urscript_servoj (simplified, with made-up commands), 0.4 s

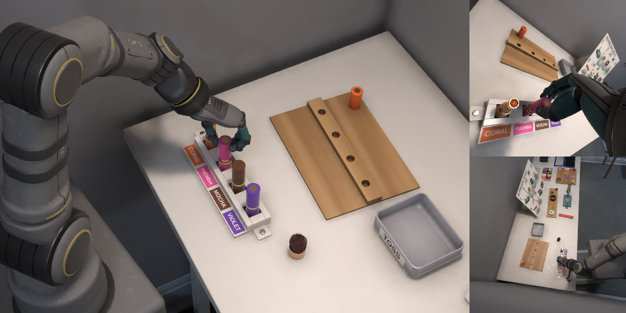R joints -28 8 0 129 -53 47 115, 411 74 84, 0 0 -100, 67 -74 0, 16, tips 13 24 104, 20 52 105, 6 53 105. Torso joints 501. Base. Camera -61 -569 1107, 36 48 -80, 80 -60 1
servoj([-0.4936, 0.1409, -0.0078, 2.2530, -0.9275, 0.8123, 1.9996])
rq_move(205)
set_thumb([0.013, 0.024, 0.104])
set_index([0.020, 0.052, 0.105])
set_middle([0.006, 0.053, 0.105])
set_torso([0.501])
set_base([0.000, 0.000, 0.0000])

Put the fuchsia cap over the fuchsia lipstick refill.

servoj([-0.4953, 0.1618, -0.0101, 2.2562, -0.9466, 0.7969, 2.0267])
rq_move(251)
set_thumb([0.014, 0.034, 0.101])
set_index([0.019, 0.048, 0.104])
set_middle([0.005, 0.047, 0.103])
